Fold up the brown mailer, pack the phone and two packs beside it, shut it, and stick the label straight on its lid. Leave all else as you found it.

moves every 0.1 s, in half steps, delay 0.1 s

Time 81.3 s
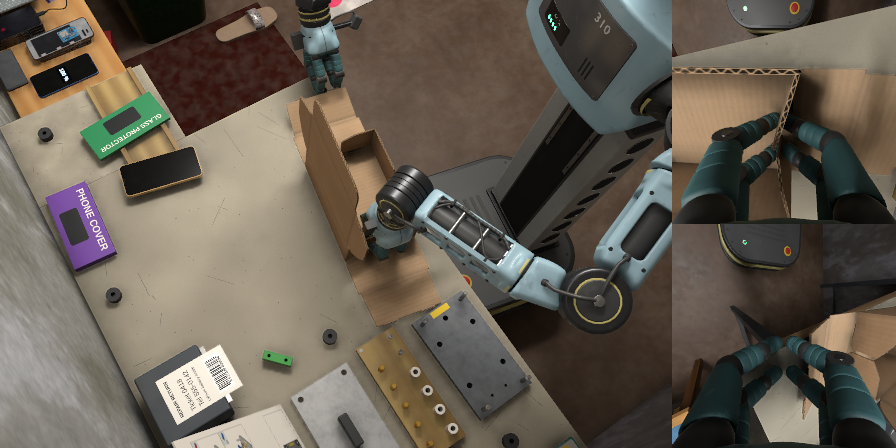C568 R510774440518588456533453418001t519491631i519509631m481510631r481491631e541688516 L535772356496600506537507407000t517502629i519490630m481492630r481504628e601714311

R513490468477500490500
R513488468465500485500i500507502m500506502
R511488467463500485500t500497500i500512503m500511503r500498500
R514494461467500489500i500513503m500513503r500498500
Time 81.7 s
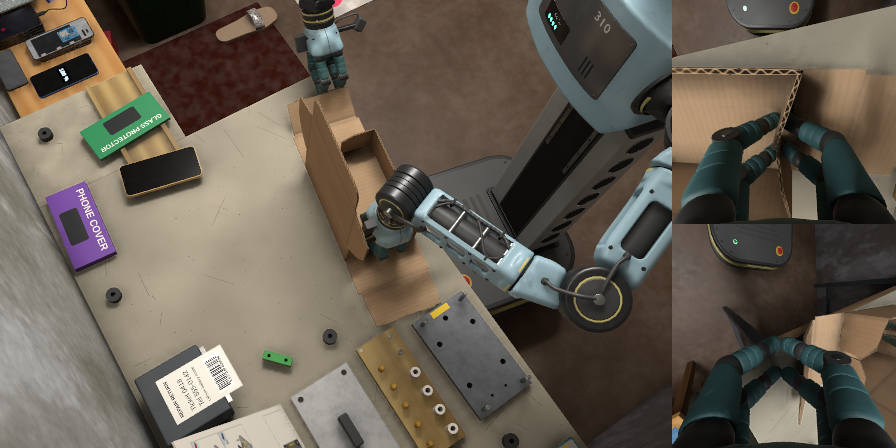C568 R512771437521584449531445422000t519490631i519504629m481504629r481490631e542689517 L535772356496600505537507407000t517502629i519490630m481492630r481504628e601714311

R512500457476500491500t500495500i500515503m500515503r500495500
R514504456483500495500i500512502m500512502r500496500
R514500461486500495500t500495500i500511501m500511501r500495500
R514492467488500495500
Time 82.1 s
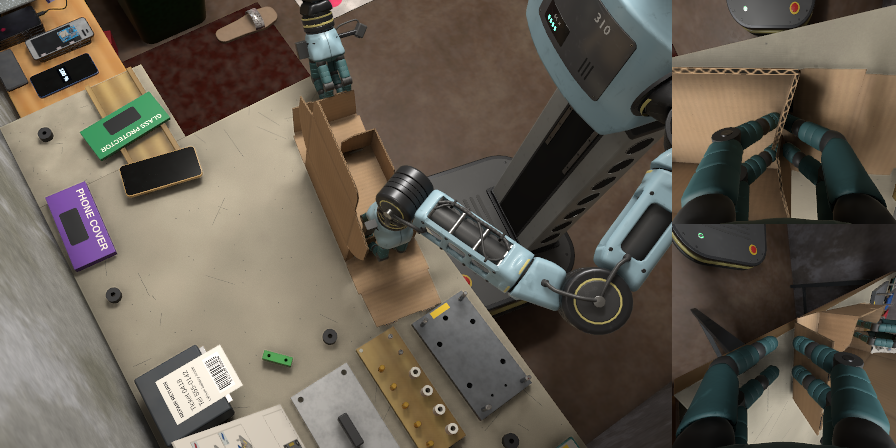C568 R514770430526573437527432432017t519486631i519518632m481518632r481486631e542692516 L535772356496600506537507407000t517502629i519490630m481492630r481504628e602714311

R513482468488500495500t500495500i500508500m500508500r500495500
R514472464486500495500
R515466460484500494500t500496500i500508500m500508500r500495500e497496497
R519466452484500494500r500497500
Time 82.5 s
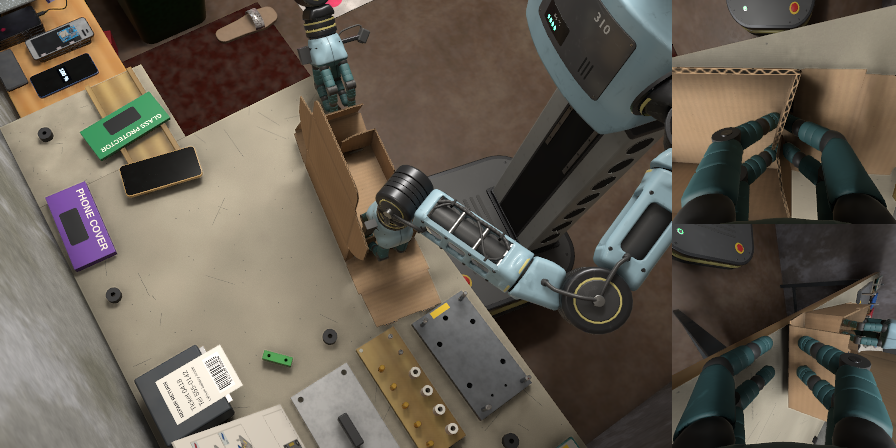C568 R516768426527568432525427437027t519480631i519523631m481523631r481481631e541694516 L535772356496600506537507407000t517502629i519490630m481492630r481504628e602714311

R522468444
R524470438504500501500i500502500m500502501
R524472438522500509500t500498500i500502500m500502501r500498500
R522478444536500514500i500499500m500501501
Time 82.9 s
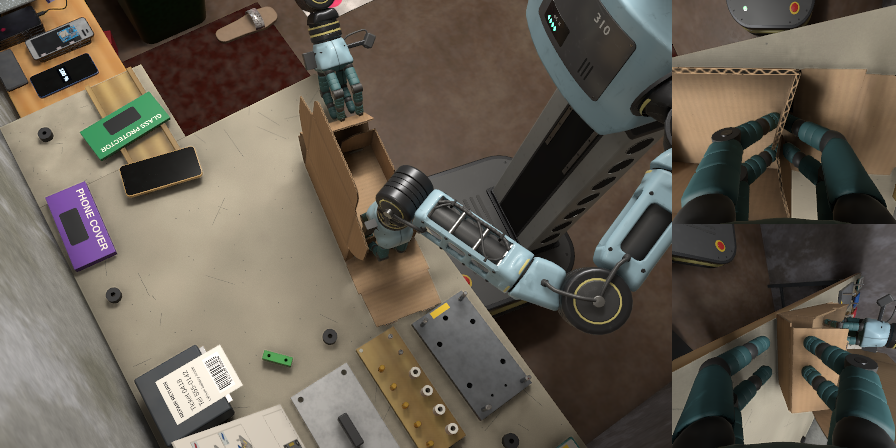C568 R519763418529563428523423441034t519478631i519528631m481528631r481478631e540693514 L535772356496600506537507407000t517502629i519490630m481492630r481504628e601714311

R520484451543500518500t500497500i500498500m500501500r500497500e460430437
R516490455546500518500i500497500
R515494460546500518500t500497500i500499500m500502500r500497500
R515500460549500518500e465438405
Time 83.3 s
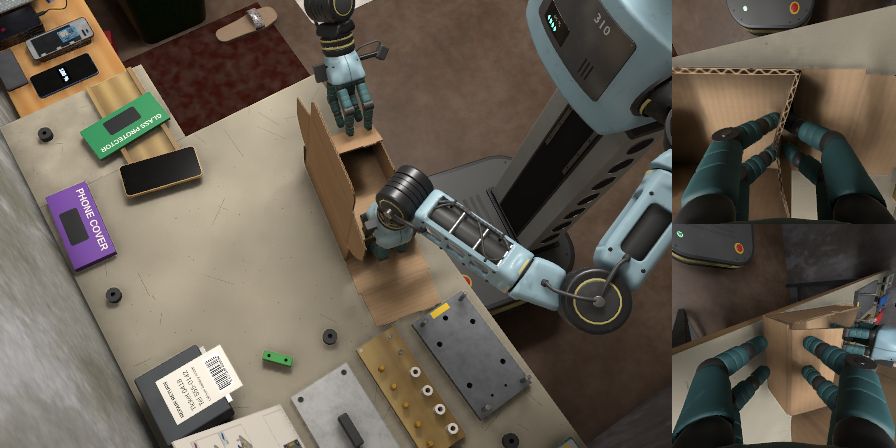C568 R522760410523578442529438427036t519475631i519527631m481528631r481476631e534684506 L535772356496600506537507407000t517502629i519490630m481492630r481504628e601714311

R514508461548500519500m500499500e470450402
R513518465548500519500i500502501m500498500e473470396
R509526470545500519500i500502501
R505530483536500514500i500502501
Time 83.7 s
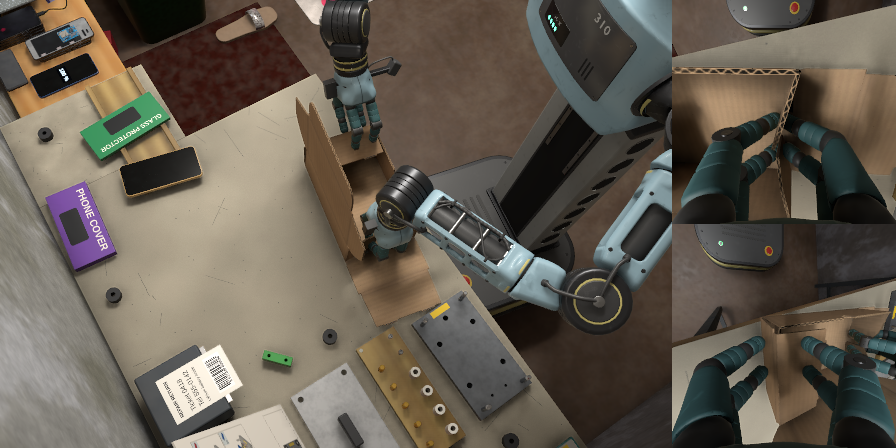C568 R524760405515592464534461414037t519473631i519526631m481529631r481474631e529675491 L535772356495600506537507407000t517502629i519490630m481492630r481504628e601714311

R501530493526500510500t500501500i500501501r500501500
R499528501t500506498i500491498m500491498r500511497
R499524504507500504500
R497522506506500503500r500509498
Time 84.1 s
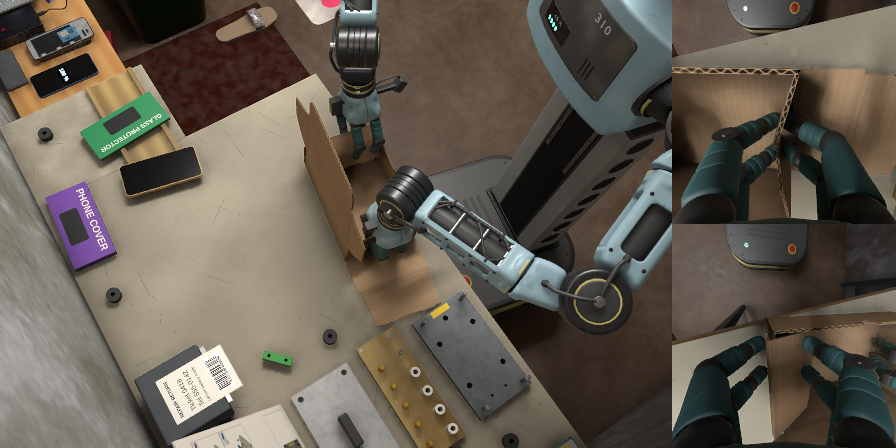C568 R525765403509598480536478409035t519474631i519526631m481526631r481475631e528674480 L535772356495600506537507407000t517502629i519490630m481492630r481504628e601713311

R497518506506500503500t500502500
R497516506510500504500t500502500i500493498m500494498r500506499
R497512506514500505500t500503500i500493498m500493498r500507498
R497510506514500505500t500503499i500492498m500493498r500507498
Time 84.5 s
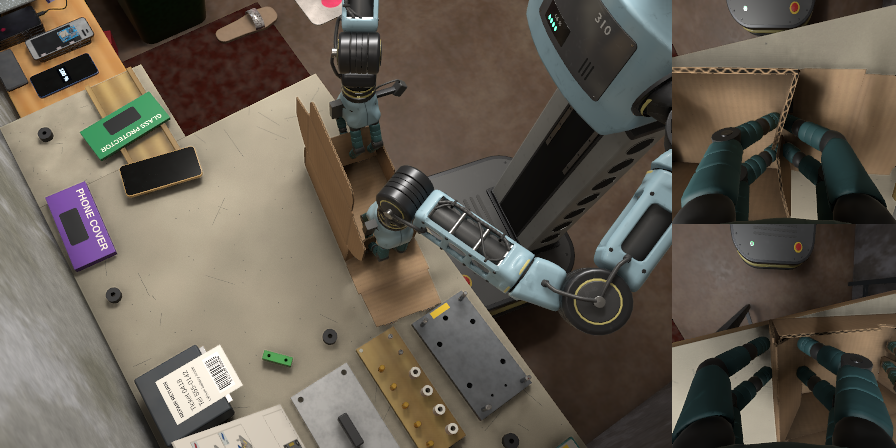C568 R524767404507598483536482409026t519479630i519521630m481521630r481480630e527674479 L535772356495600506537507407000t517502629i519490630m481492630r481504628e601713311

R497510506514500505500t500503499i500491498m500492498r500507498
R497508503513500504500t500503499i500491497m500491498r500507498
R499508501514500505500t500503499i500490497m500491497r500507498
R499508501520500508500t500503499i500489496m500490496r500508497
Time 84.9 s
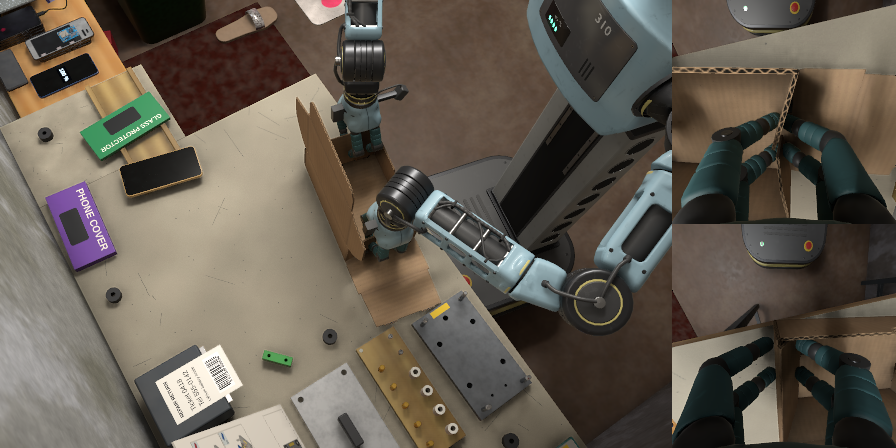C568 R524768404504599490536490407020t519482629i519519629m481519629r481484628e527673474 L535772356495600506537507407000t517502629i519490630m481492630r481504628e601713311

R499510501523500507500t500503499i500488496m500489496r500509496
R499508501519500506500t500503499i500488496m500489496r500511496
R499508501513500504500t500504499i500488496m500488496r500512496
Ri500487495m500488496r500513495
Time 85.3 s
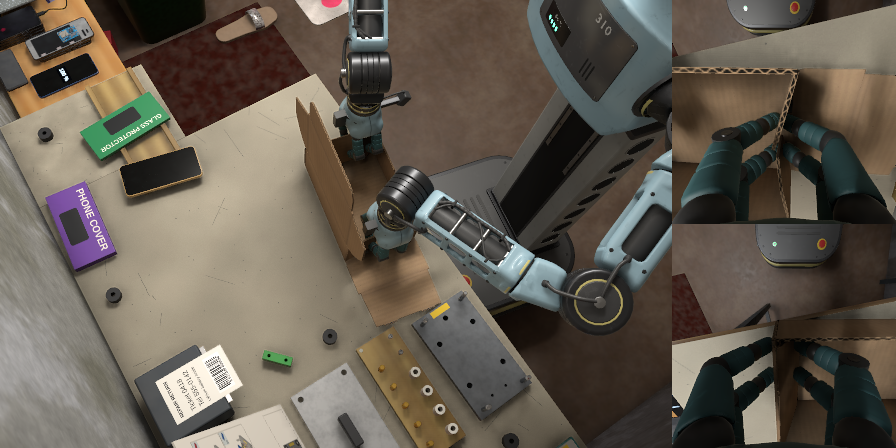C568 R524769404500600501536501407016t519484628i519517628m481517628r481485628e528672468 L535772356495600506536507407000t517502629i519490630m481492630r481504628e601713311

Rt500505498i500487495m500488495r500514494
Rt500506498i500486495m500487495r500515494
Ri500485494m500486495r500516493
Rt500506498i500484494m500485494r500517493
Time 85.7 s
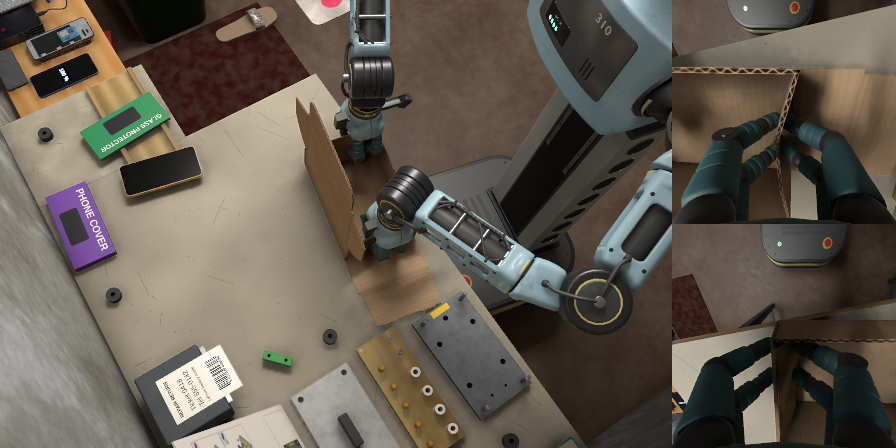C568 R524769404498600503536504407014t519485628i519515628m481515628r481486628e528672466 L535772356495600506536507407000t517502629i519490630m481492630r481504628e601713311

Rt500507497i500483493m500484493r500518492
Rt500508497i500482492m500483492r500519491
Ri500481491m500482492r500520491
Rt500509496m500481491r500520490
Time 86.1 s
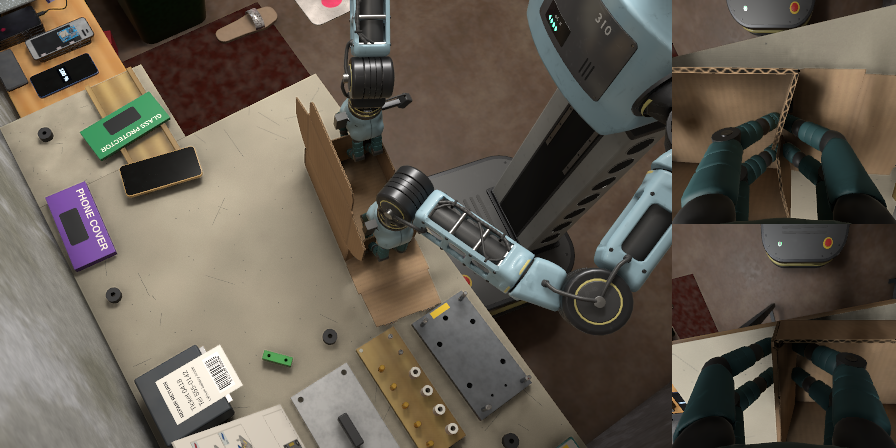C568 R524769405498600503536504407012t519486627i519514628m481514628r481487628e528672466 L535772356495600506536507407000t517502629i519490630m481492630r481504628e601713311

Ri500480489m500480490r500521489
Rt500509496i500479489m500480490r500522489
Rt500510496i500478488m500479489r500523488
R500502500i500477488m500478489
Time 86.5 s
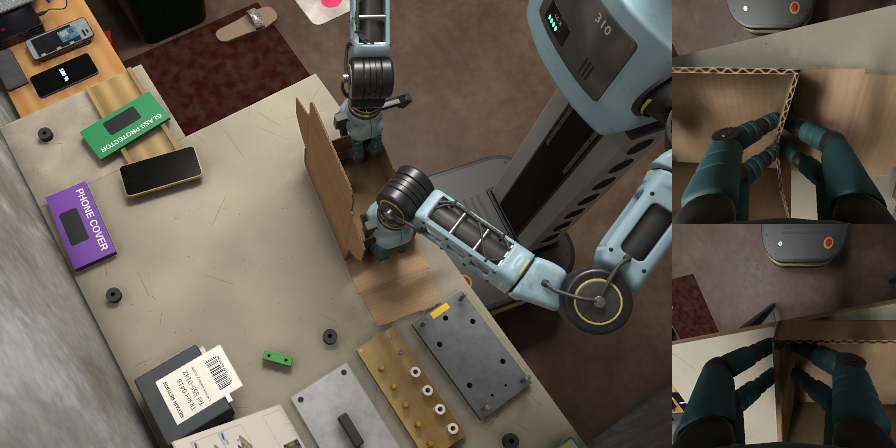C568 R524769405498600504536504407010t519487627i519514628m481514628r481488627e528672466 L535772356495600506536507407000t517502629i519490630m481492630r481504628e601713311

Rt500511496i500476487m500477488r500524487
Rt500511495i500475486m500476487r500525486
Rt500512494i500475485m500475485r500526485
Ri500474484
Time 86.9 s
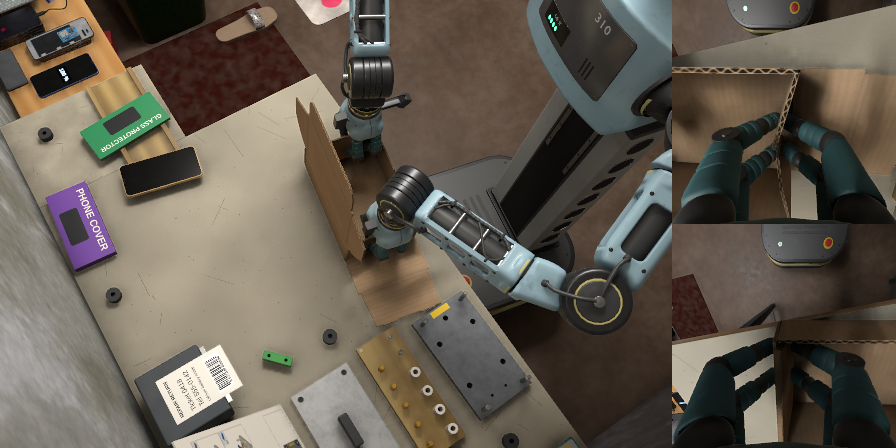C568 R524769405498600503536504407009t519488627i519513628m481513628r481488627e528672466 L535772356495600506536507407000t517502629i519490630m481492630r481504628e601713311

Rt500513494i500473483m500474484r500527484
Ri500472482m500473483r500527483
Rt500513494m500472482r500528483
Rt500514493i500471480m500472481r500528482
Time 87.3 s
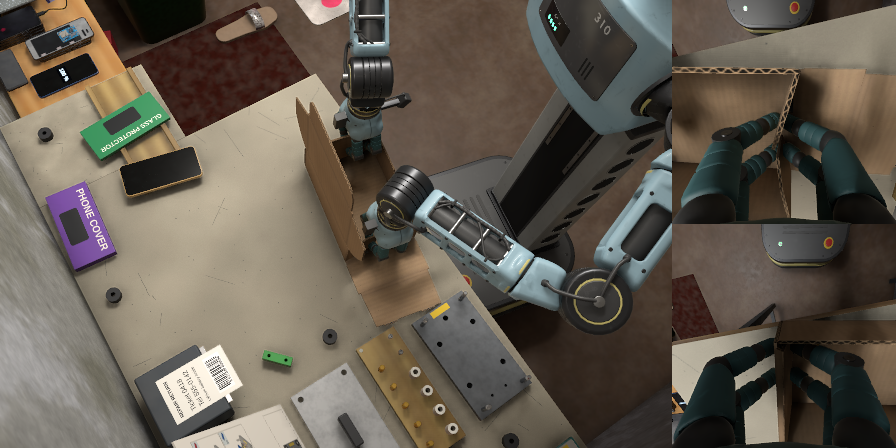C568 R524770405498600504536504407007t519489626i519512628m481512628r481489626e528672467 L535772356495600506536507407000t517502629i519490630m481492630r481504628e602713311

hold
Rt500513494
Rm500472481r500527483
hold
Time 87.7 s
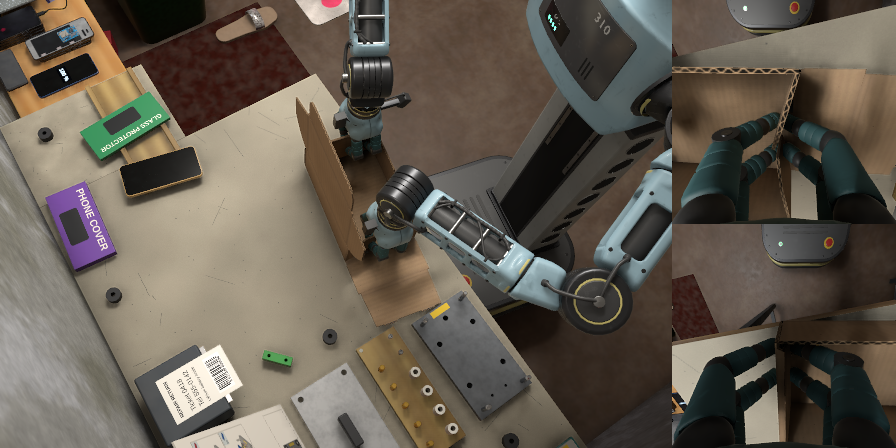C568 R524770405498600504536504407006t519490625i519511628m481512628r481490626e528673467 L535772356495600506537507407000t517502629i519490630m481492630r481504628e602713311

R500500497 L503518503
R500504497 L503516503
R501506499 L503514503
R500508500e496520507
R500512500e495526512
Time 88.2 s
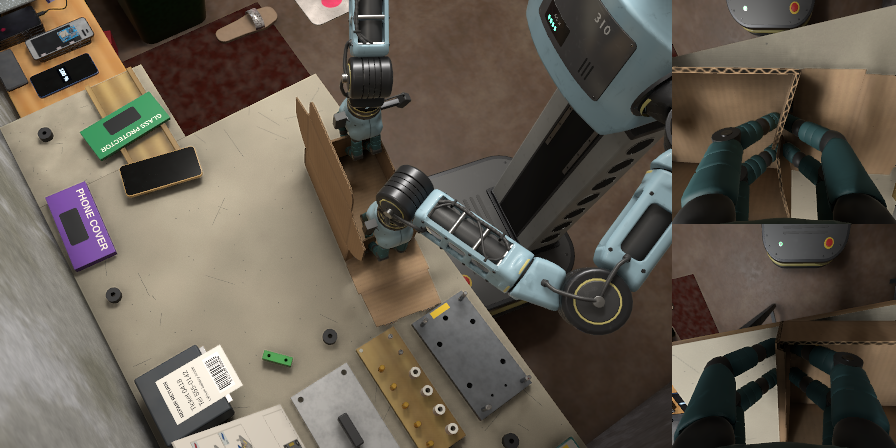C568 R524770405498600504536504407005t519490625i519511627m481511627r481490625e528673467 L535772356495600506537507407000t517502629i519490630m481492630r481504628e601713311

R500514500t500511495r500526485e495528512
R500514500e496524507
hold
Rr500524487
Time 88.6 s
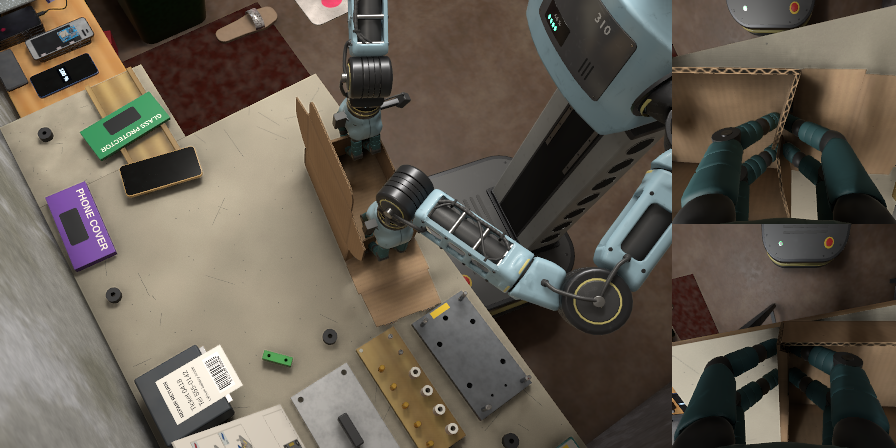C568 R524770406498600503536504407003t519491624i519510627m481510627r481492624e527675469 L535772356495600506537507407000t517502629i519490630m481492630r481504628e601714311

Rt500511495i500473481r500525485
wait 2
L503508503t501485491i500525485m500524486r500478486
L503504503t500499499i500503499m500502499r500498499
Lt500502500i500498500m500498500r500502500
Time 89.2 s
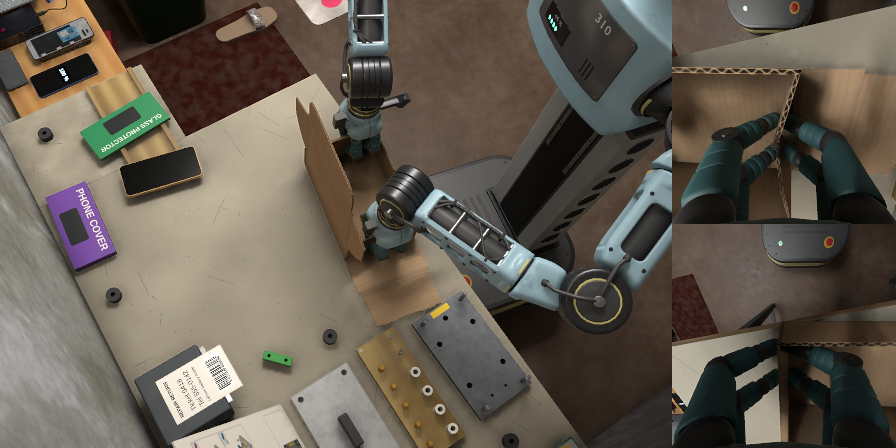C568 R524770406498600503536504407003t519491624i519510627m481510627r481492624e527676469 L535772356496600506537507407000t517503630i519490631m481492630r481505629e601714311

Lt500503500i500496500m500496500r500503500
L503504500t501511500i500491500m500491500r500510501
Lt501521500i500483499m500483500r500519501
Lt501517501i500489500m500488501r500515502
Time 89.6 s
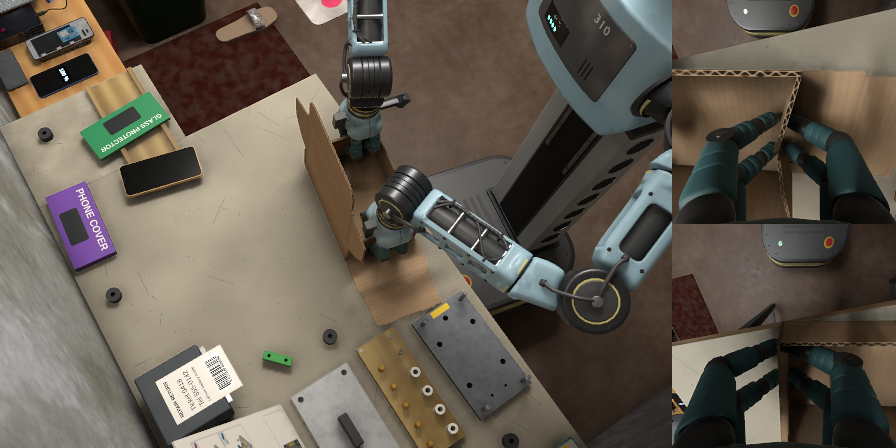C568 R524770406498600503536504407003t519491624i519510627m481510627r481492624e527676469 L535773356497600506536507407012t518511630i519483631m481485630r481511629e601714312

Lt501509501i500495500m500494501
hold
L499494499501500501500
L500460494508500510500
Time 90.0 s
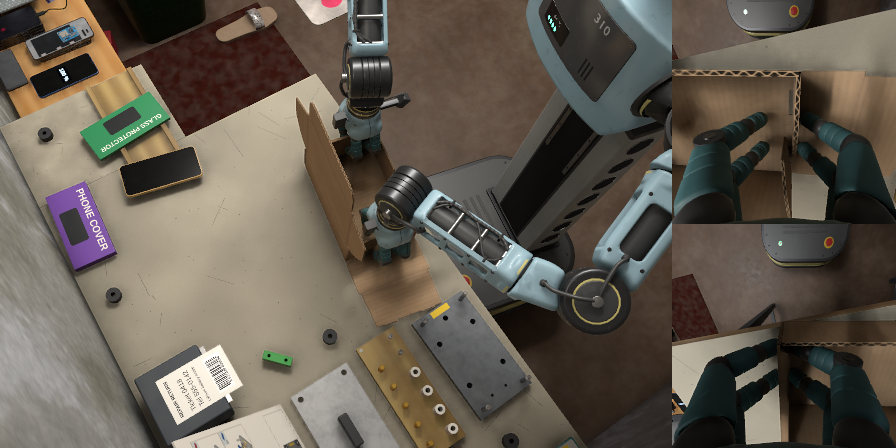C568 R524770406498600503536504407003t519491624i519510627m481510627r481492624e527676469 L535773356497600506537507407033t519524631i519475631m481476631r481523631e601714311

L498424490514502521500
L495410487520502532500
L492418488526504537500
L488436492529506540500
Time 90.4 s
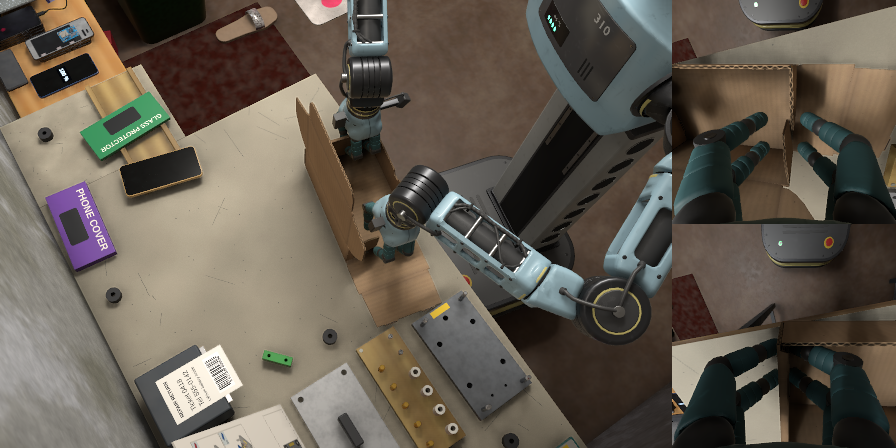C568 R524770406498600503536504407003t519491624i519510627m481510627r481492624e527676469 L535762355486598513535517408033t519524631i519475631m481476631r481524631e606711308

L484446496531506540500
L477460517535502532500
L469474537541500524500t500495500i500504500m500506500r500495500
L462488560546496515500
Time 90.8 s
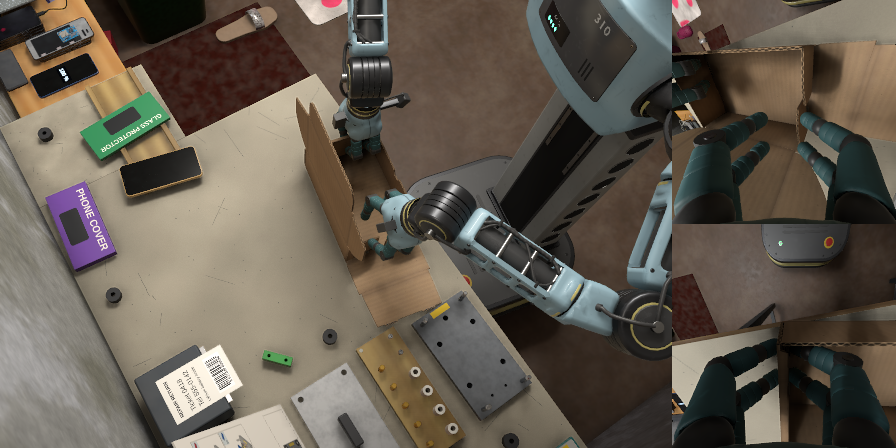C568 R524770405498600503536504407003t519491624i519510627m481510627r481492624e527676469 L532754356468590530527539412033t519524631i519476631m481476631r481524631e615710302

L455496573549496509500t500495500i500504500m500506500r500495500
L451502583553494505500t500495500i500504500m500506500r500495500e473536527
L452504588552494502500t500495500i500504500m500506500r500495500
L450506590552494502500t500495500i500504500m500506500r500495500
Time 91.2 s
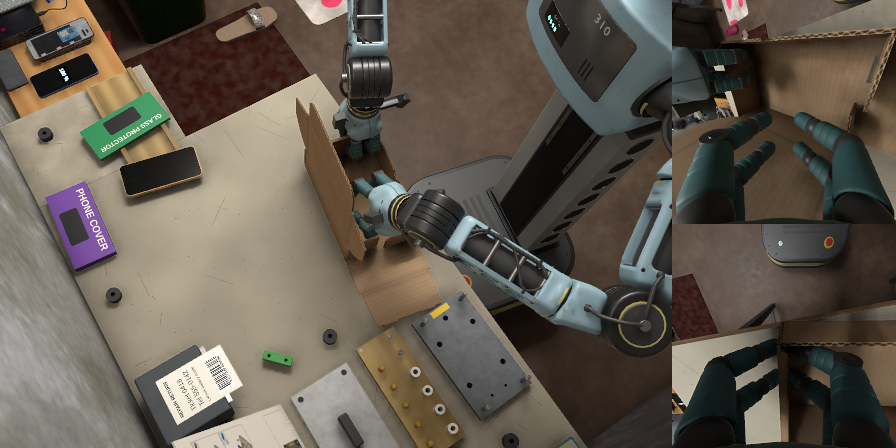C568 R524770405498600503536504407003t519491624i519510627m481510627r481492624e527676469 L525753367462577551526562426021t519517631i519481631m481484631r481517631e614714305

L452508591551494503500t500495500i500504500m500506500r500495500
L451510598548494504500t500495500i500504500m500506500r500495500
L449514606543496507500t500495500i500504500m500506500r500495500
L446518618536498508500t500495500i500504500m500506500r500495500
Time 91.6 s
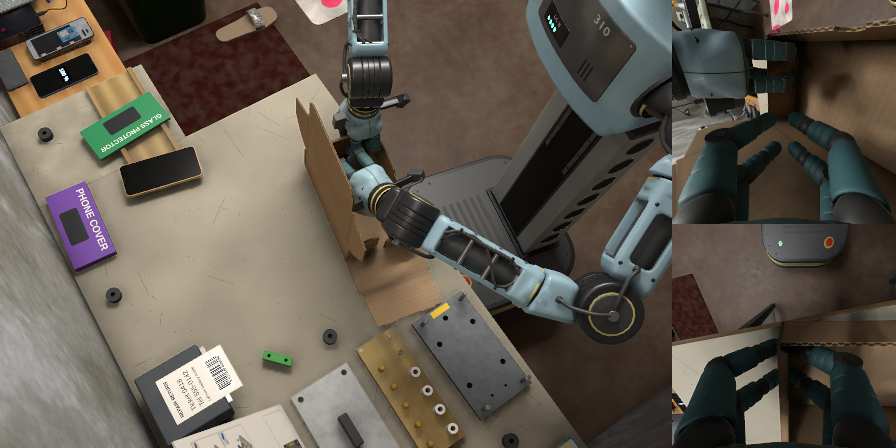C568 R524770405498600503536504407003t519491624i519510627m481510627r481492624e527676469 L517753382459561569527580446010t519511631i519485631m481491631r481512631e609721311

L447522623527498509500t500495500i500504500r500495500
L462518595517498508500t500495500i500504500r500495500
L480510558i500504500
L494504524i500504500
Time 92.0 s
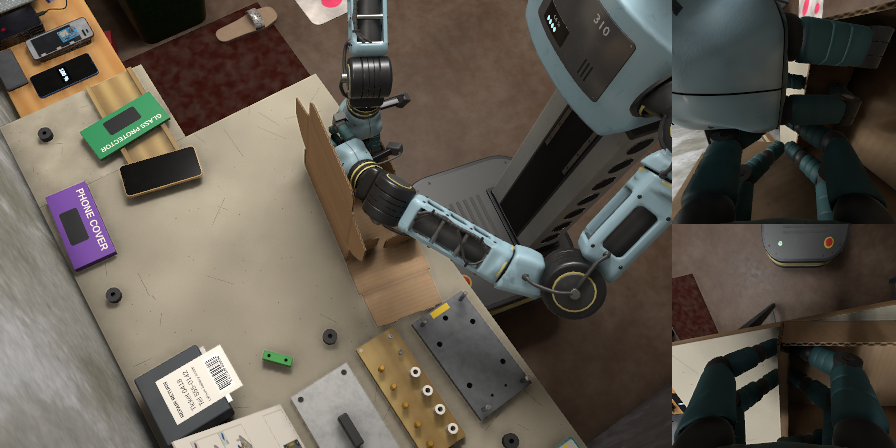C568 R524770405498600503536503407003t519491624i519510627m481510627r481492624e527676469 L509756399457548576524588458000t519505631i519490631m481494632r481508632e602729323

L499502507501500501500i500504500
Li500505500r500497499
Lt500496498i500505498m500507497r500493497
hold
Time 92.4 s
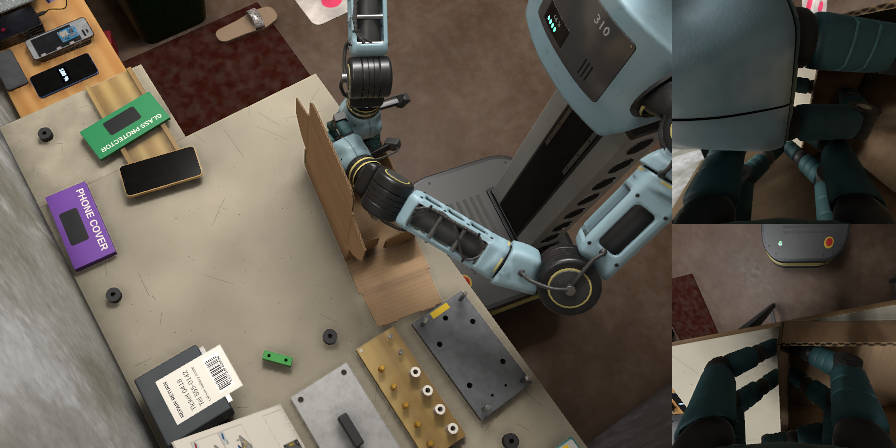C568 R524770405498600503536503407003t519491624i519510627m481510627r481492624e527676469 L508756401456547576523588459000t519505632i519492632m481493632r481507632e601730324

hold
Li500505498m500507497
Lr500493497
L499508499i500505498
L498520496r500494497
L498530493501500499500
L500532492t500497499i500504498m500506497
